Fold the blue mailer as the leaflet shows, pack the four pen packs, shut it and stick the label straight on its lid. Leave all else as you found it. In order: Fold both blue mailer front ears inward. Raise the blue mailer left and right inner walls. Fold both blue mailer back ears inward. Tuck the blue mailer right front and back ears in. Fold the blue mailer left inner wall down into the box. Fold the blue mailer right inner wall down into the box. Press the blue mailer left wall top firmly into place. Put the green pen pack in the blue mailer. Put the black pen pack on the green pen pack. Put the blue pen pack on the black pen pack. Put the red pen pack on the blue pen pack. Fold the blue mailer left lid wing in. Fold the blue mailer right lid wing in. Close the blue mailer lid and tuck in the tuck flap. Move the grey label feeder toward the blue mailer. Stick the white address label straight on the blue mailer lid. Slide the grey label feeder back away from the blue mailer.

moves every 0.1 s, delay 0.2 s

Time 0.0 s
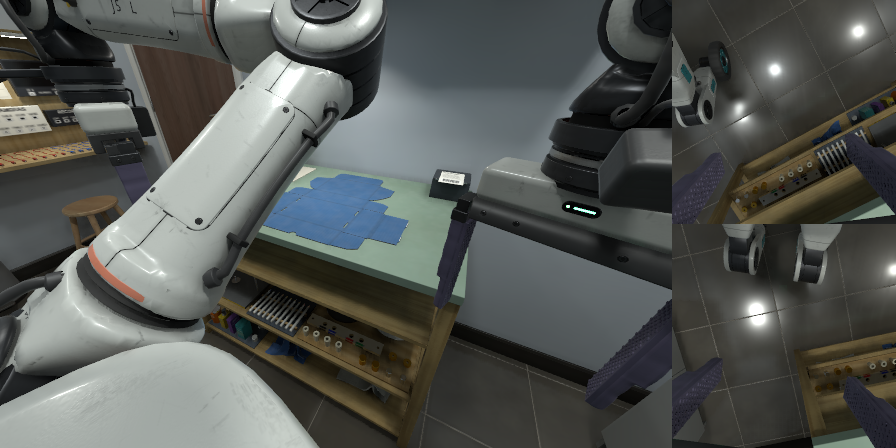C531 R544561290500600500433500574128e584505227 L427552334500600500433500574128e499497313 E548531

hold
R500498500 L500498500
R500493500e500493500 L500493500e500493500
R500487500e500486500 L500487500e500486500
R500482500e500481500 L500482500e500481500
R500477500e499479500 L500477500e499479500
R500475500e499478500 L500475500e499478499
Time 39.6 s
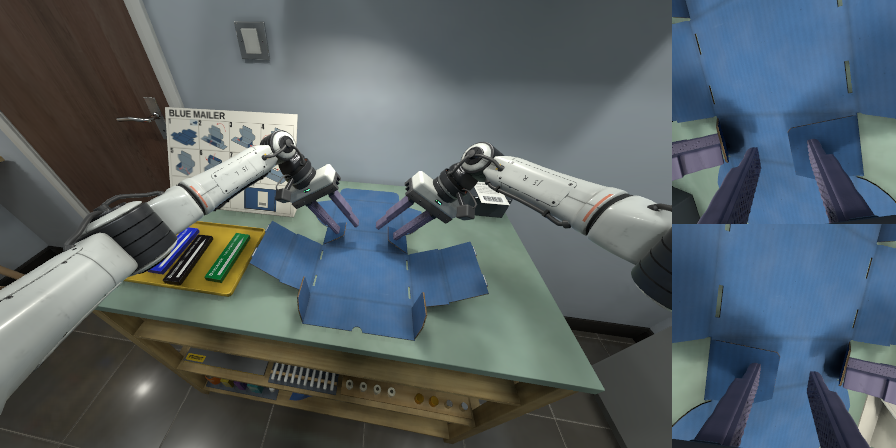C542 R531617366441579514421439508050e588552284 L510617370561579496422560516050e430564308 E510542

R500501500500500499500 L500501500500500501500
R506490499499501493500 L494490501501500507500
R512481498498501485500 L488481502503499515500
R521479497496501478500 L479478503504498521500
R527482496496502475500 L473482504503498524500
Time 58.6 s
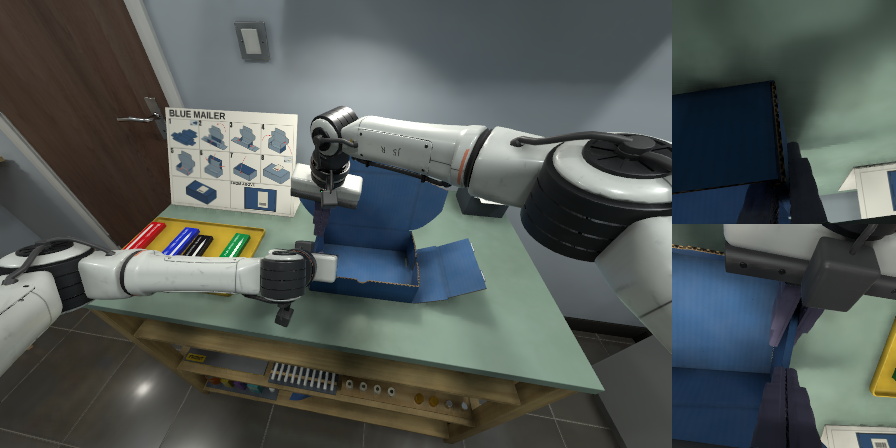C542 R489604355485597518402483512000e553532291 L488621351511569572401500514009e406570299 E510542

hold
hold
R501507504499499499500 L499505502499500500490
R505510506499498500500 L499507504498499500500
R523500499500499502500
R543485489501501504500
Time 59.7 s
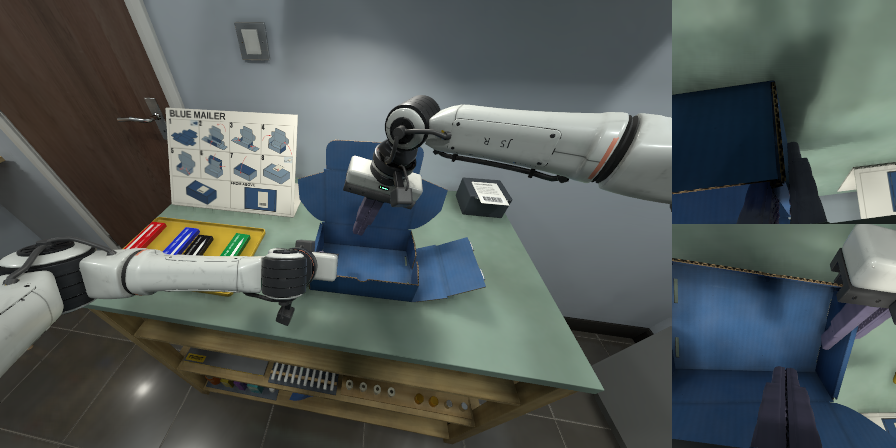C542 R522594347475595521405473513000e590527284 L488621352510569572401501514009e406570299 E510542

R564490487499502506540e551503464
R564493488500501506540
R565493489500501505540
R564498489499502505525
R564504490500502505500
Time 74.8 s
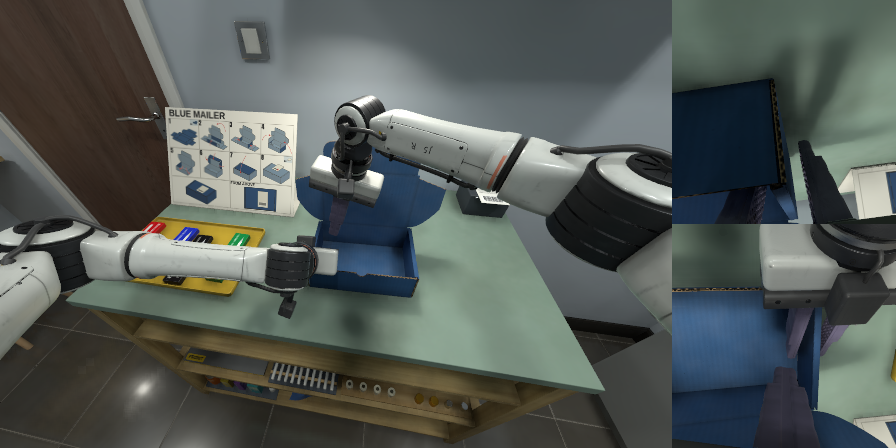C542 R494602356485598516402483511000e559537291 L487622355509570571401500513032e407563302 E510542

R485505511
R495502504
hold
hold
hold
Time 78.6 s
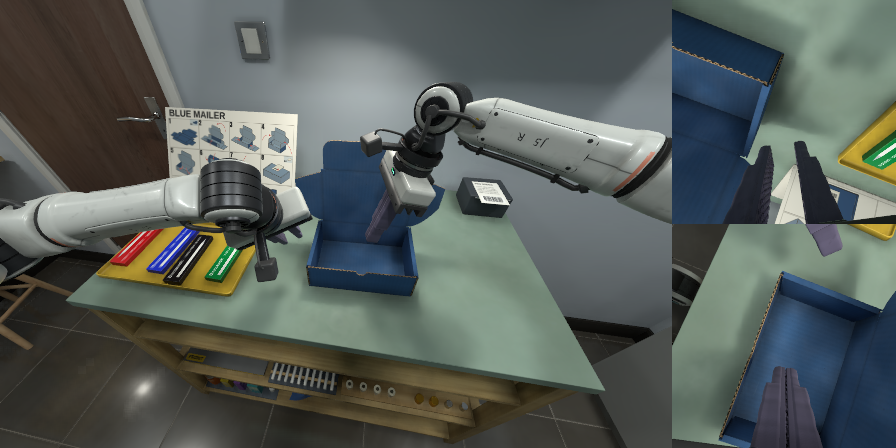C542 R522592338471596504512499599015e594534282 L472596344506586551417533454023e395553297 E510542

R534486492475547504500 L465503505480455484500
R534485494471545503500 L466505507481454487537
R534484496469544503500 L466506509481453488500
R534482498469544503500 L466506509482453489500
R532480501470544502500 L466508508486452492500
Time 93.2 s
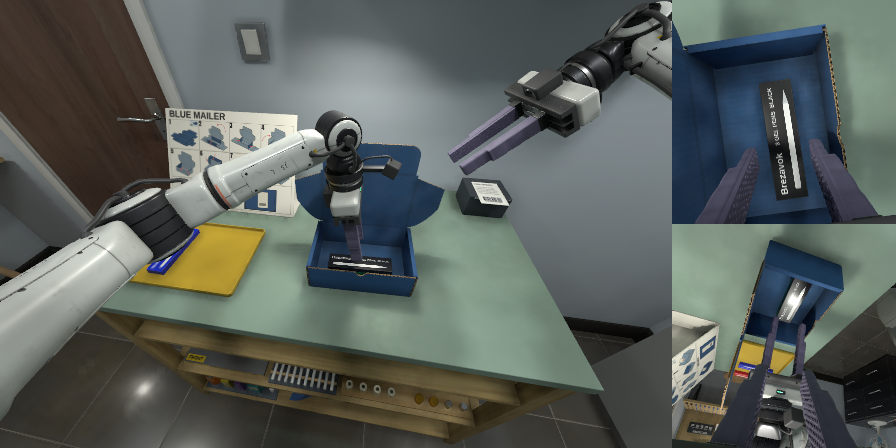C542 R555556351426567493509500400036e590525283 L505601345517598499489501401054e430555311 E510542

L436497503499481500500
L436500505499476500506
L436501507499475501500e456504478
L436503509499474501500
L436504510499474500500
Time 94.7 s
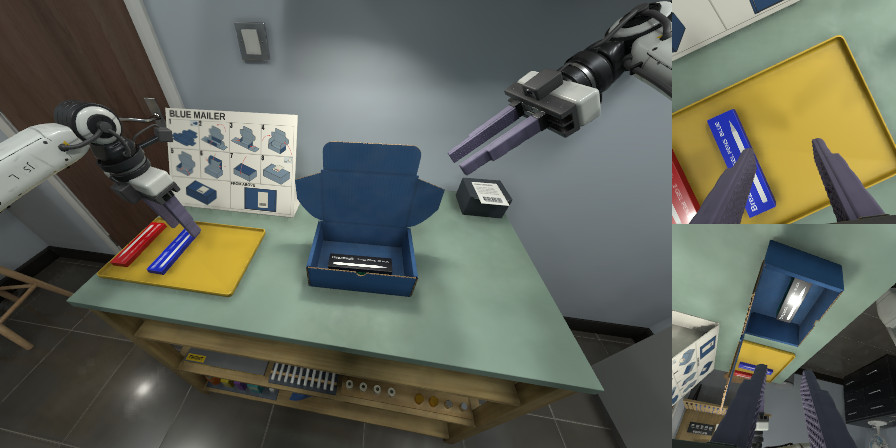C542 R555556351426567494509500400036e590525283 L400607359506599516595499470060e375553277 E510542

L491507502
hold
L501500500500500500500
hold
L500502500
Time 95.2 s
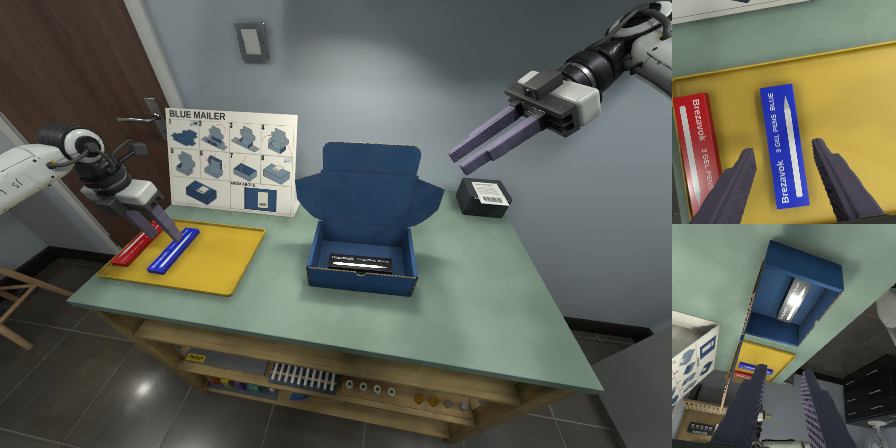C542 R555556351426567494509500400036e590525283 L392612360503598517598500482060e374553275 E510542

L501515500
L502528501
L502530501
L501524500
L500513500
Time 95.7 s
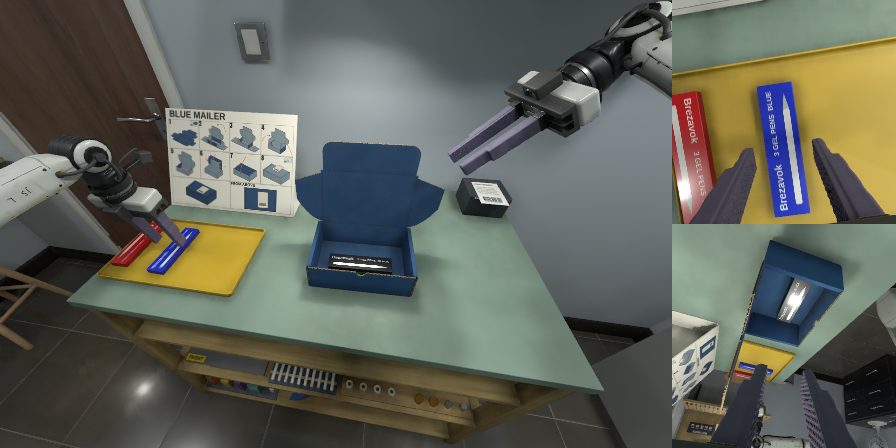C542 R555556351426567493509500400036e590525283 L392620360503598517598500482060e375556275 E510542

hold
hold
L500499500500500500470
hold
L500500500
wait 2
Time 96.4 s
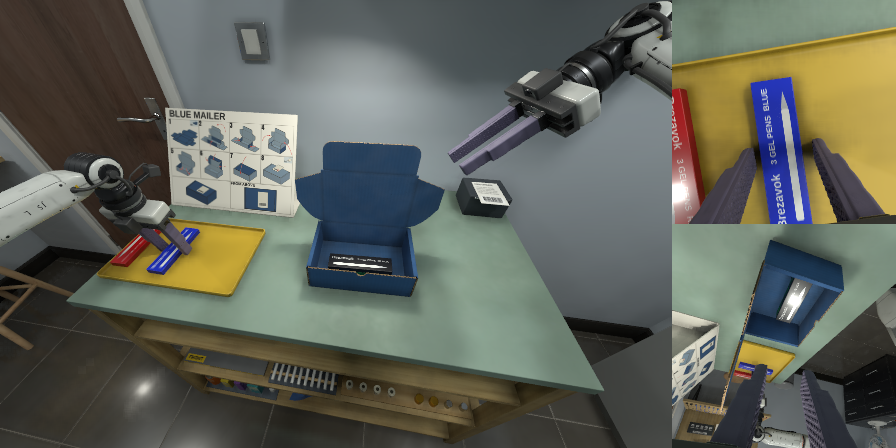C542 R555556351426567493509500400036e590525283 L392625360503598517598500482060e375557275 E510542

hold
hold
hold
L500487500
L503473500500502500500
L515459498500513500500
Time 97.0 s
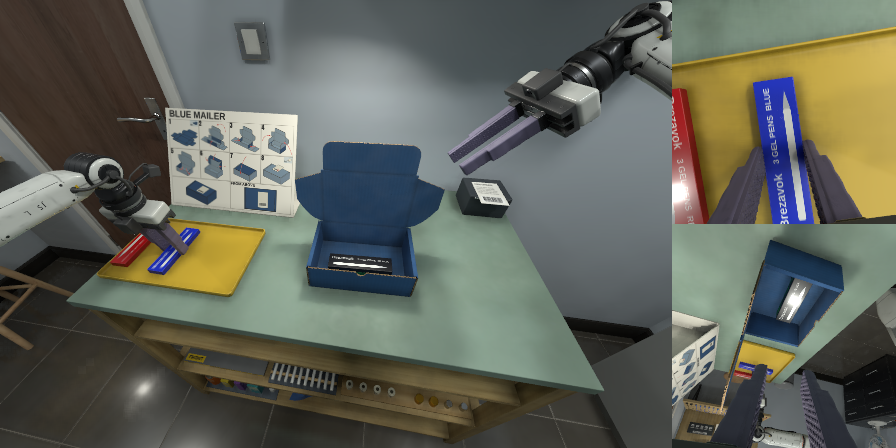C542 R555556351426567493509500400036e590525283 L392623360503598517598500482040e375556275 E510542

L530453495500524500500
L545462492499528500500
L557476491499529500500
L562486490500529500500
L564492489500529500500
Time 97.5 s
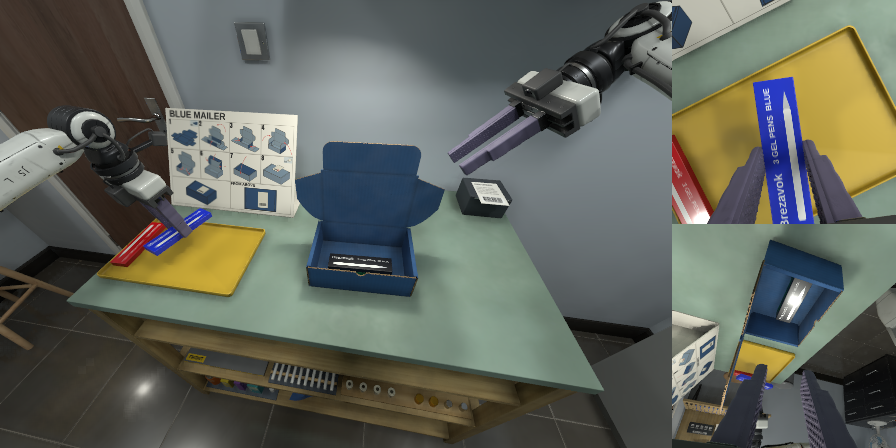C542 R555556351426567493509500400036e590525283 L411603357509598515583500444040e377553280 E510542

L564494490499528500500
L564494490499528499500
L565494490500529499500
L564494490500529500500
L564496491500528500500
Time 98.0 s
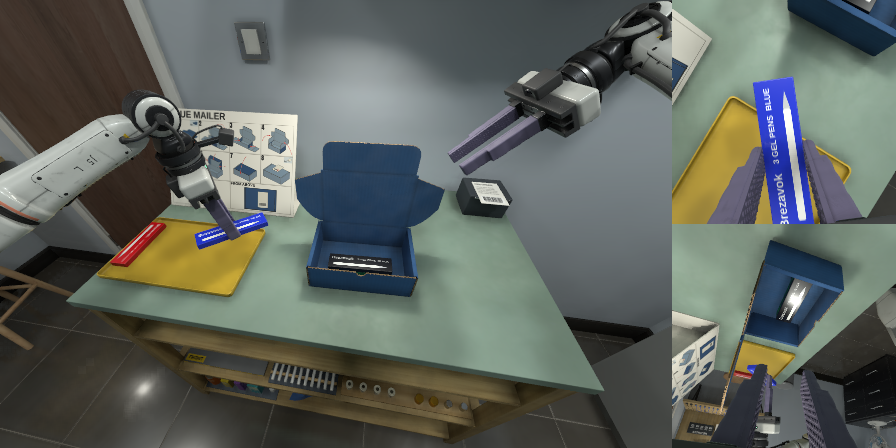C542 R555556351426567493509500400036e590525283 L447599351516599507540500408040e390556293 E510542

L564499492500528499500
L565502493500526499500
L565503494500521500500
L565506496500512500500
L564507497
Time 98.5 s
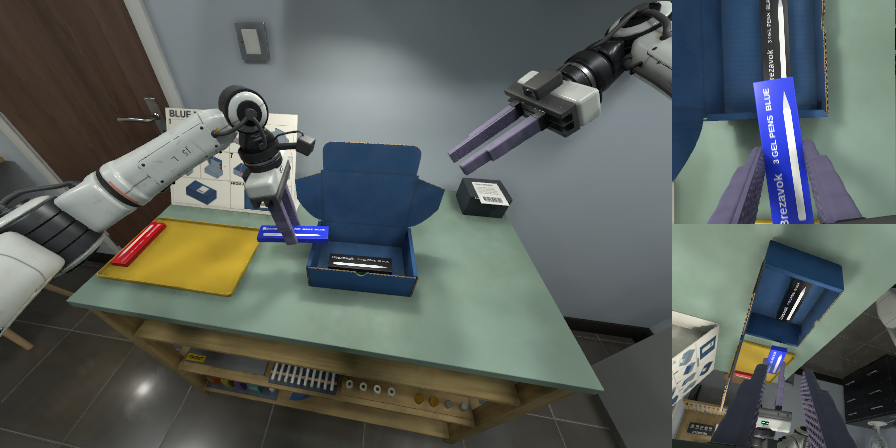C542 R555556351426567493509500400036e590525283 L487599346516599498489499401040e414556307 E510542

L564507496
L560506497
L537505498
hold
L499500501
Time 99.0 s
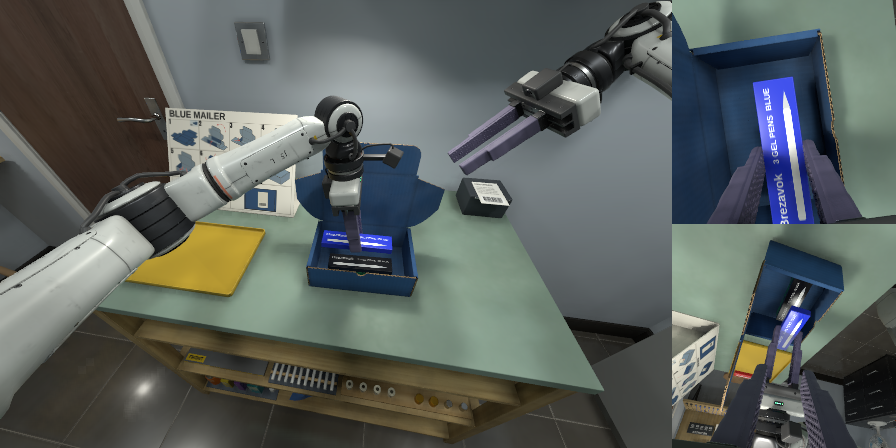C542 R555556351426567493509500400036e590525283 L514602345516599497487499401040e440555311 E510542

hold
L501502500
L500513500
L499525500
L499530500
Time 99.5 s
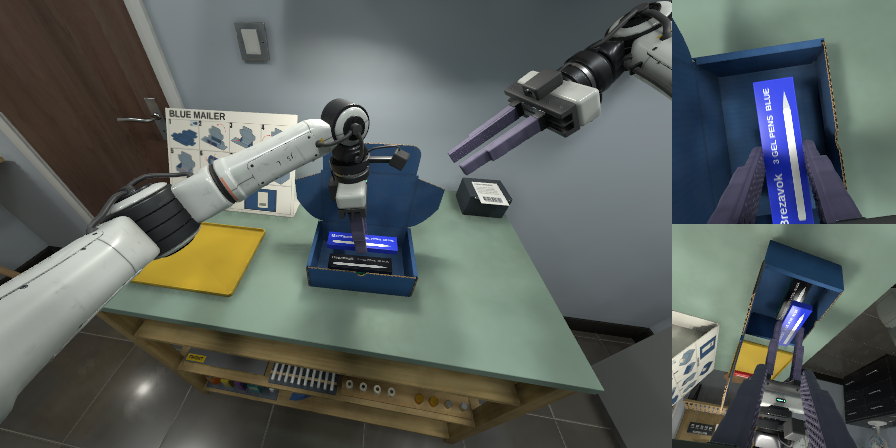C542 R555556351426567493509500400036e590525283 L514606345517599498488500401040e439557311 E510542

L500528501
L500522500
L500513500500500500514
L500506500
hold
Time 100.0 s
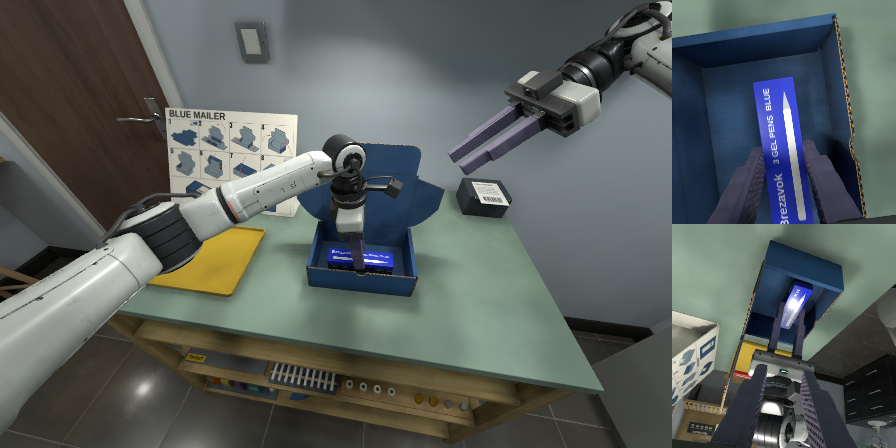C542 R555556351426567493509500400036e590525283 L514618345517599497488500401040e439563309 E510542

hold
hold
hold
L497472500
L490447501
L470453501
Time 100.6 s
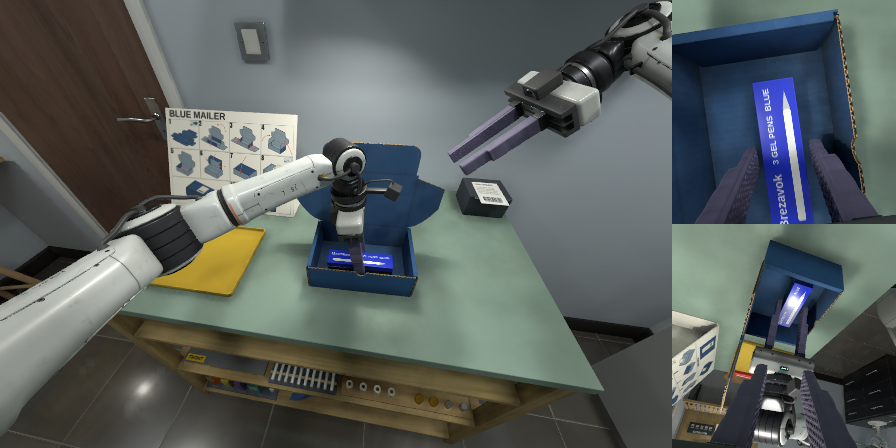C542 R555556351426567493509500400036e590525283 L514610345517599498488500401054e438561310 E510542

L449473501500499500500
L437486503500492500500
L434494504499485500500
L434498505499480500500
L434500508499478500500
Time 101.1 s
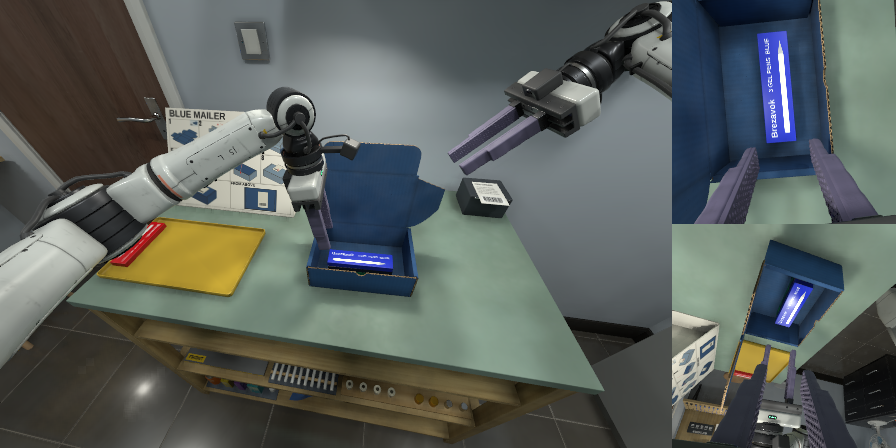C542 R555556351426567493509500400036e590525283 L487598346517598501500501400054e415555307 E510542

L435502510499477500500
L435503511499477501500
L435503512499478501500
L435503512500478500500
L435503512500477500500
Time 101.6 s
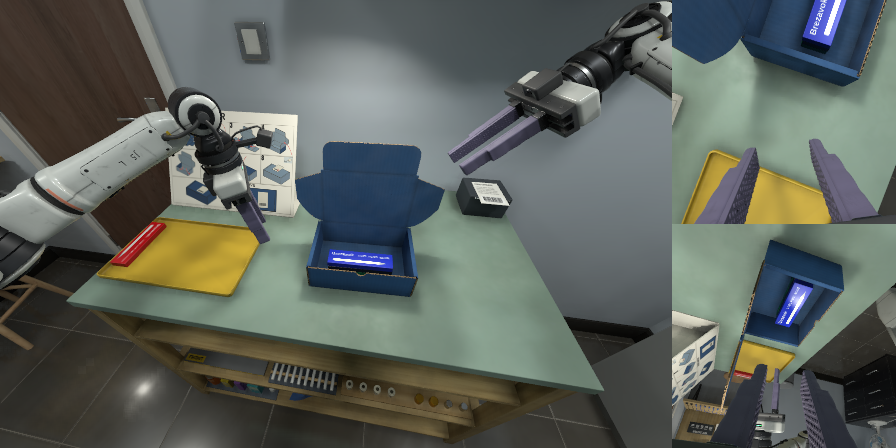C542 R555556351426567493509500400036e590525283 L451599352516598507542500409054e391555294 E510542

L435503512500477501500
L436503512500478501500
L436503513500478501500
L435503513500478501500
L435504512500477500500
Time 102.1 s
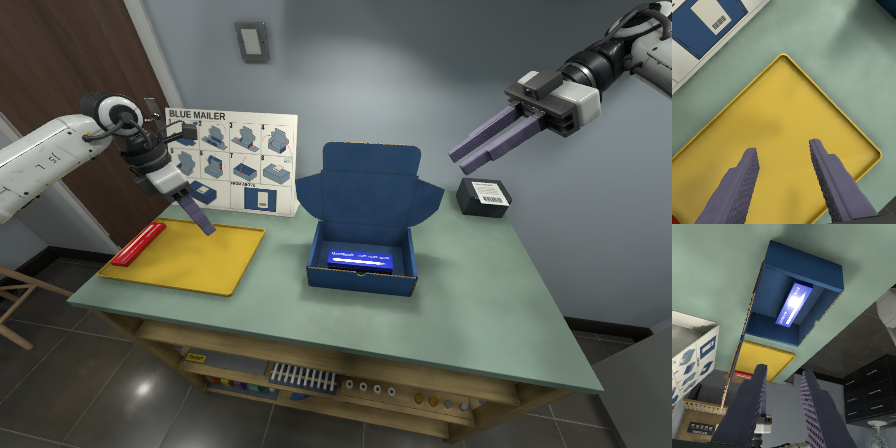C542 R555556351426567494509500400036e590525283 L411601360511599513579500439054e379552283 E510542

L436506512501477500500
L437511512501478501500
L441522511500478501500
L449530510500479501500
L470521506500487502500
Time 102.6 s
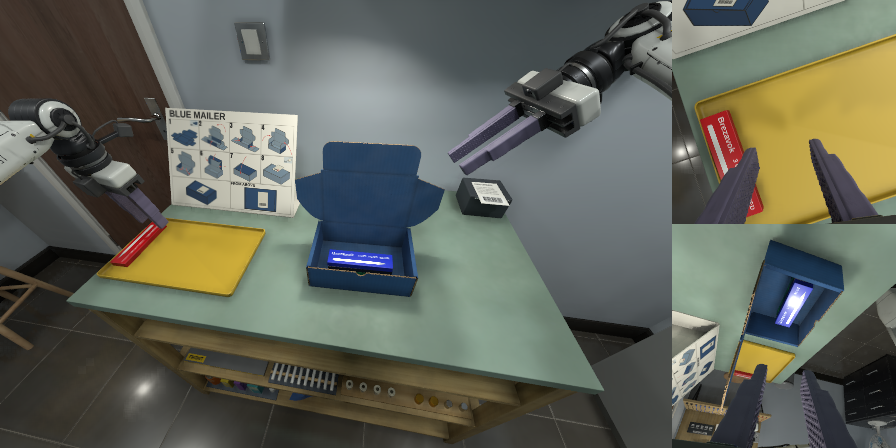C542 R555556351426567494509500400036e590525283 L376608366505599516598499479054e377551280 E510542

L491507502
L501500501501500501500
hold
L500502501
L499514503
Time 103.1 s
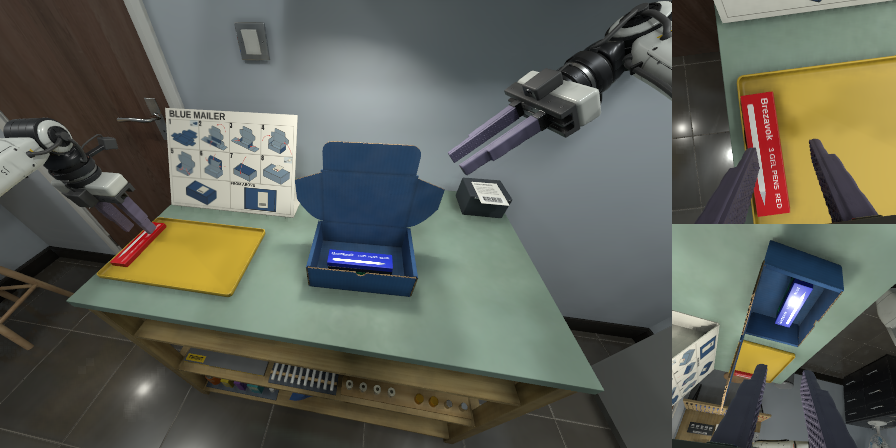C542 R555556351426567494509500400036e590525283 L371612367502598517599500486054e378552281 E510542

L499526503
L499525503
L500516502
L501508500
L501504500
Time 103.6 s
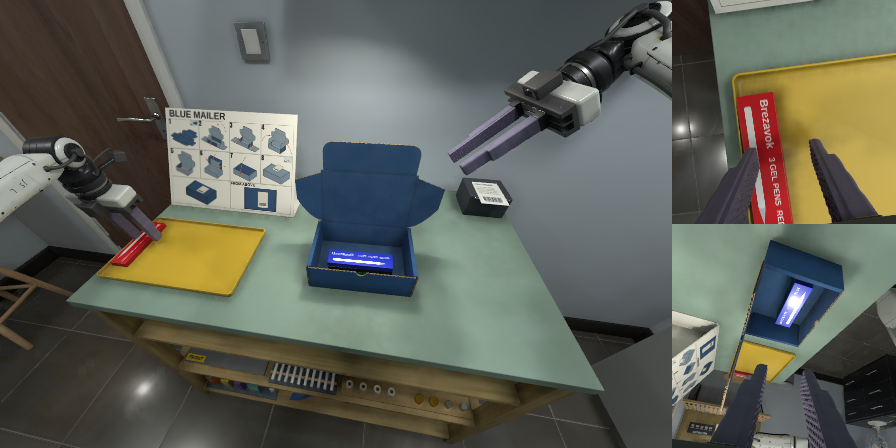C542 R555556351426567493509500400036e590525283 L371622368503599517599500486054e380556282 E510542

L505503499
L511503499
L514503498
L514502498
L508497498
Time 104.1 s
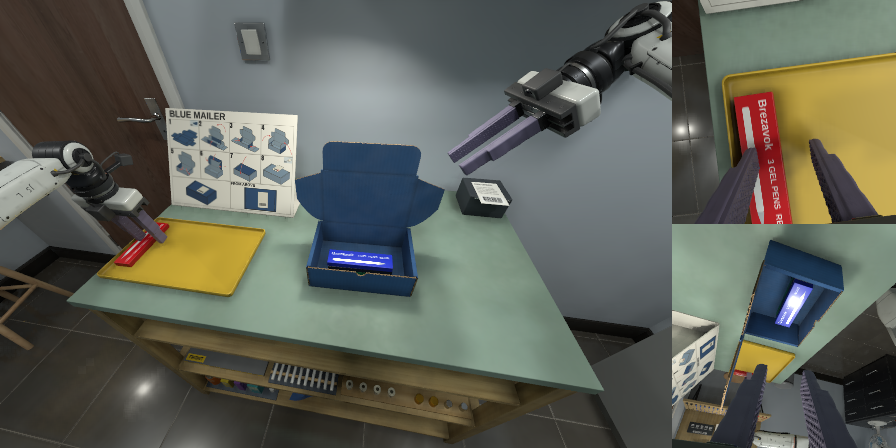C542 R555556351426567494509500400036e590525283 L375622368502598518599501486054e379556281 E510542

L501491498
L490488496
L483490495
L487495496
hold
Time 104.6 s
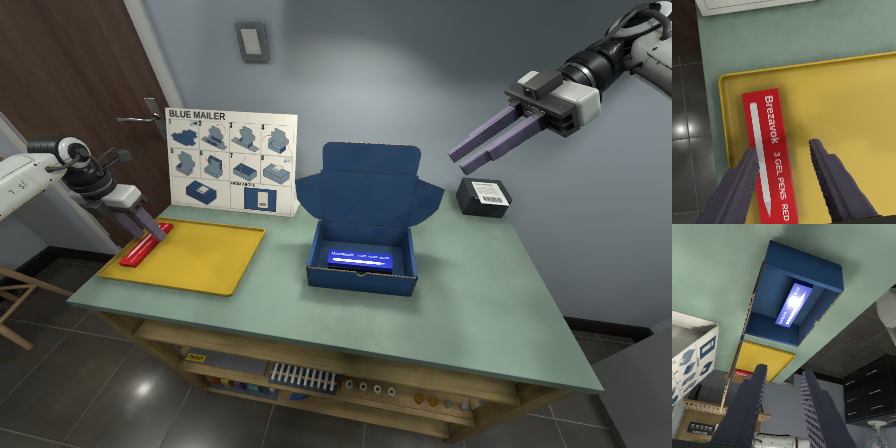C542 R555556351426567493509500400036e590525283 L373618366502598517599500486054e377554280 E510542

hold
hold
L499506500
L499513500
L499516500
L500514500
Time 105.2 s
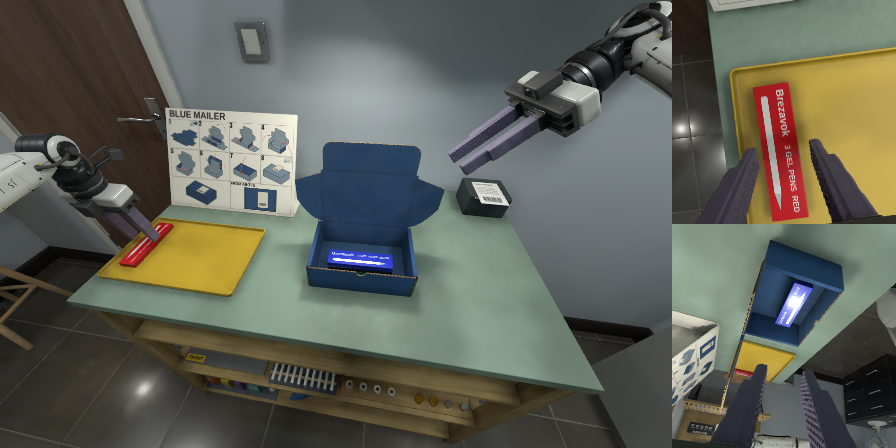C542 R555556351426567493509500400036e590525283 L371620366502598517599500486054e377555280 E510542

L500509500
L500504500
L500501500
hold
hold
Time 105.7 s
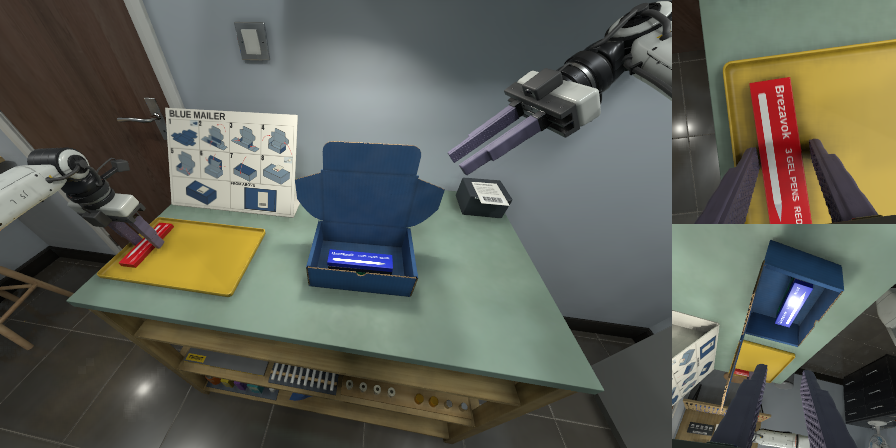C542 R555556351426567493509500400036e590525283 L371625366502599517599500486054e378556280 E510542

L500500500500500500476
hold
hold
hold
hold
hold
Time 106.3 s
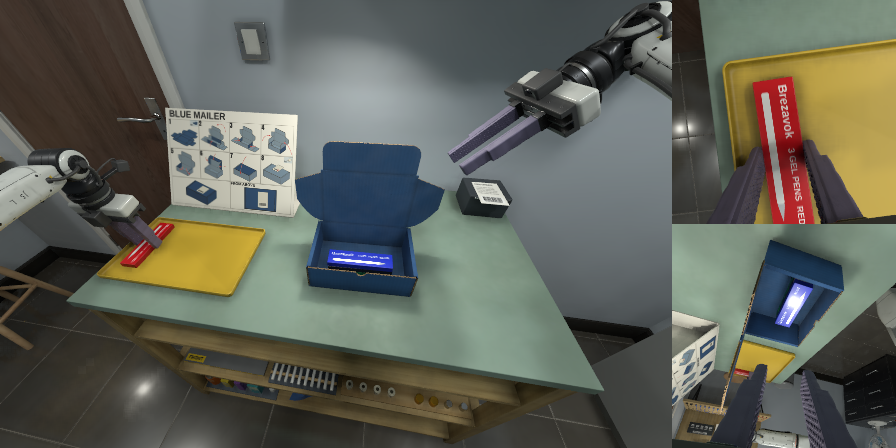C542 R555556351426567493509500400036e590525283 L371625366502599517599500486040e378556280 E510542

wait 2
L500488500
L502473500500501500500
L513459497500510500500
L527454495500520500500
L542463492500524500500
L554477490499524500500
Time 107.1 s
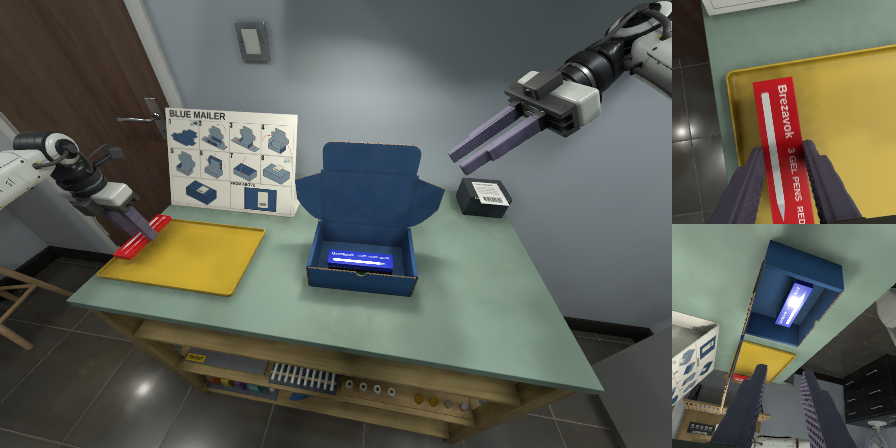C542 R555556351426567493509500400036e590525283 L375611365504598517597501475040e376552279 E510542

L559488489499524500500
L561493489499525499500
L562495488499525499500
L562496488499524499500
L562496489499524499500
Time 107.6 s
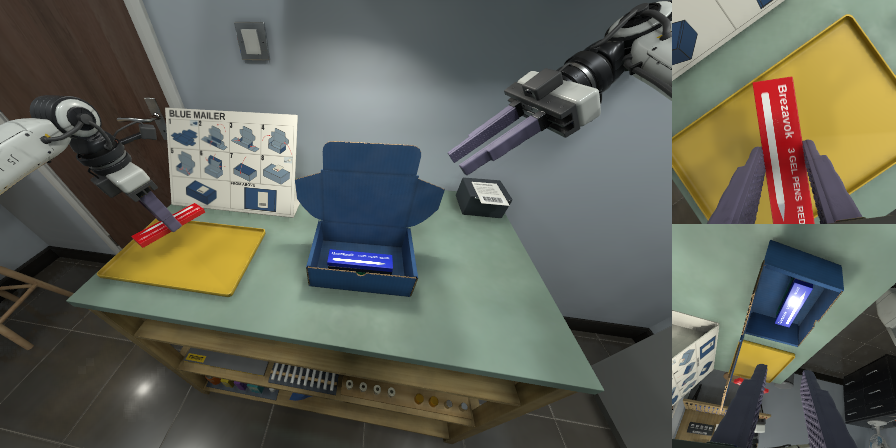C542 R555556351426567493509500400036e590525283 L406601359511599513575501434040e378552281 E510542

L562495489500524499500
L561495489500524499500
L561495489500524500500
L561496489500524500500
L561497490499524500500
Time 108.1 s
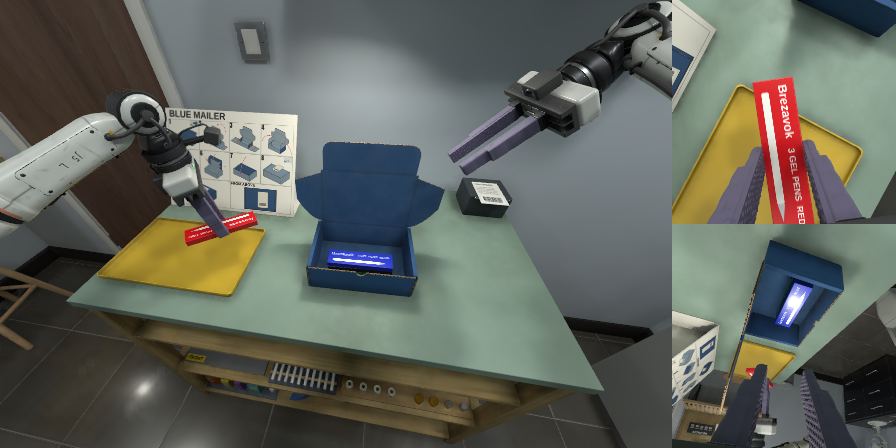C542 R555556351426567493509500400036e590525283 L440599353516598507537500407040e389555292 E510542

L561498491499524499500
L561501492500523499500
L561503494501516499500
L561504495501508500500
L562506496500504500500
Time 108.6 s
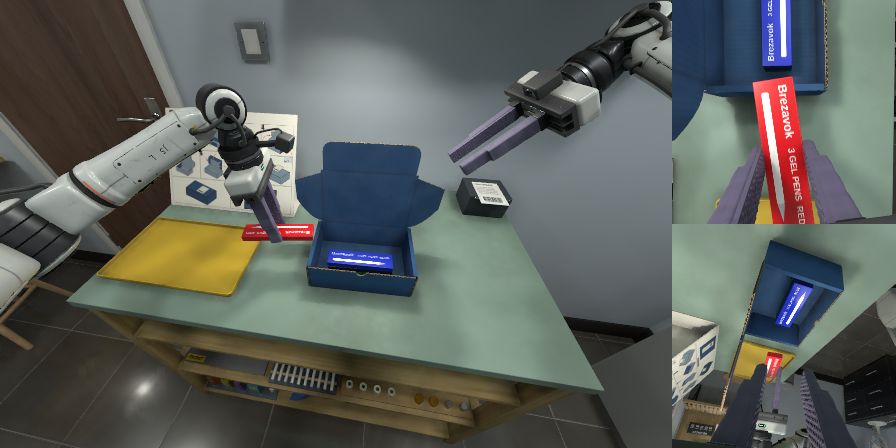C542 R555556351426567493509500400036e590525283 L475598348517599498493500400040e410556305 E510542

L562507497500501499500
L561507497
L557506496
L535504498
L511501500
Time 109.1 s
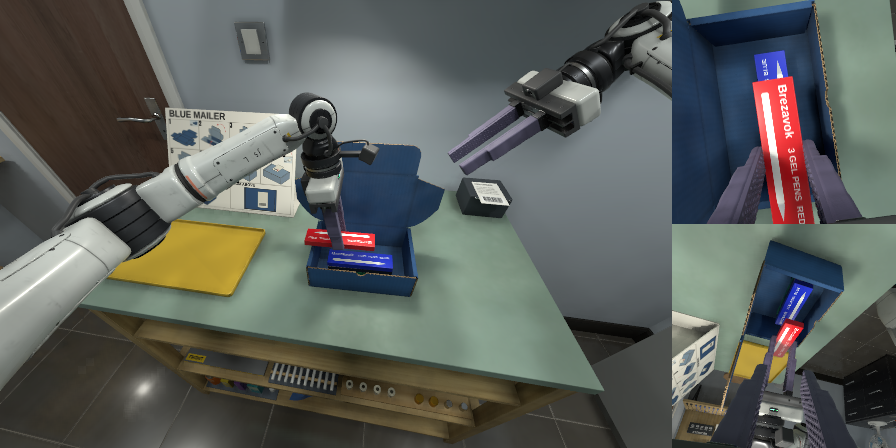C542 R555556351426567493509500400036e590525283 L512602345517599497488499401040e437555311 E510542

hold
hold
hold
hold
L500519500
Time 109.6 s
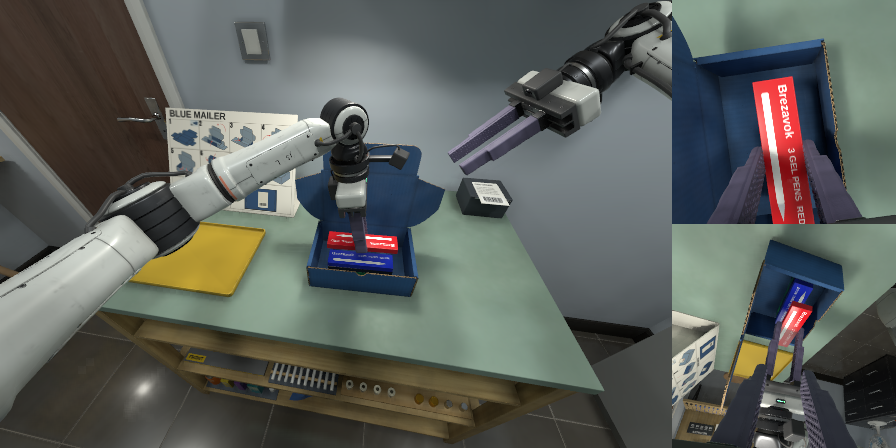C542 R555556351426567493509500400036e590525283 L515602345517598498488500401040e439555311 E510542

L500536500
L500531500
L500517501500500500514
hold
hold
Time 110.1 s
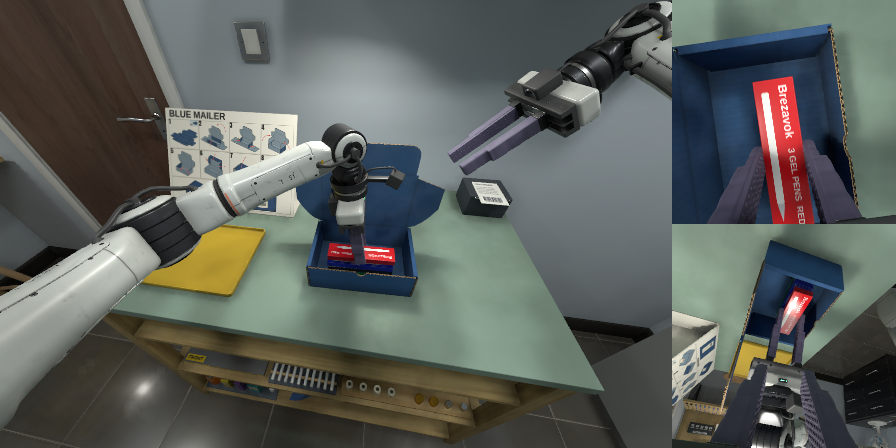C542 R555556351426567493509500400036e590525283 L515614345517598498488500401040e439561310 E510542

hold
L500500500
hold
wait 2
R499500502500502504500 L497472499500501498500
R497500503501505508500 L490445499500501496482e488483504
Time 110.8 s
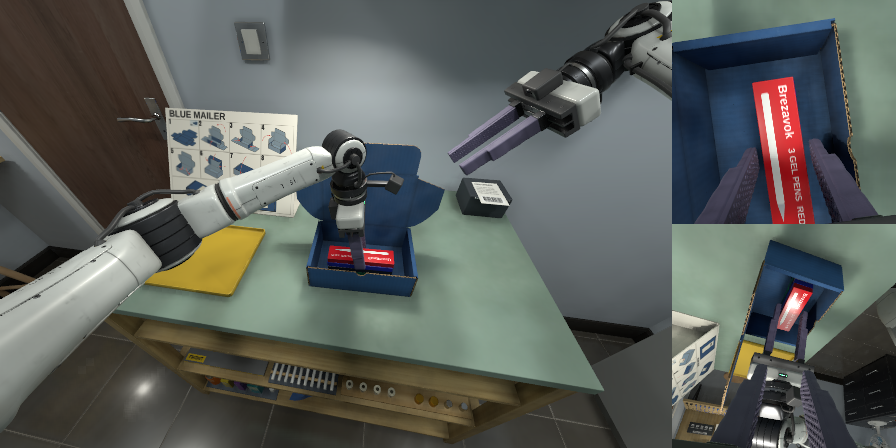C542 R555556351426567493509500400036e590525283 L515615345517598498488500401054e439561310 E510542

R497499503501506510500 L473443500499501496500
R497498504500507511500 L456454500498501496500
R496499505500506510500 L444462501499501496500e448480494
R497499504500506510500 L441466503499501496500e450481491
R497499504500506511500 L446467513498501496500e461478490
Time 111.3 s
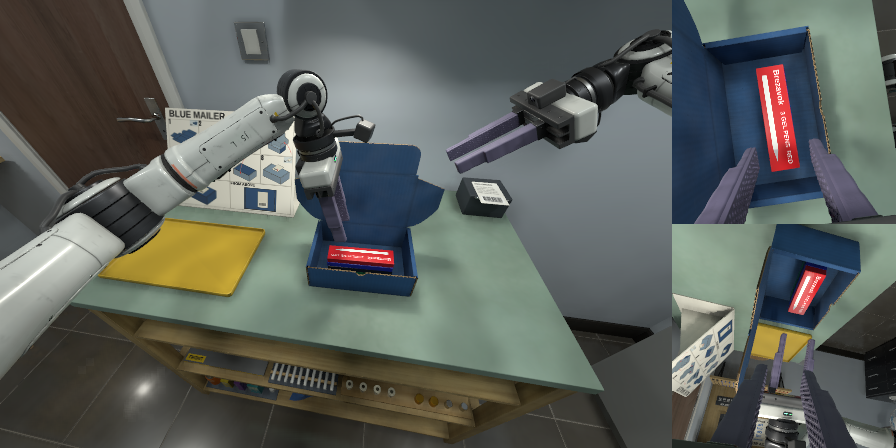C542 R553556353415552503497501400036e602531277 L494586345526597497486501401036e421551310 E510542

R498500504501506510500 L455470526498501496500e478476494
R497500504501506509500 L473477538498501497500e503478502
R498500503500505508500e511508491 L490484545499501497500
R499500503500504507500 L500489540499501498500
L501496521
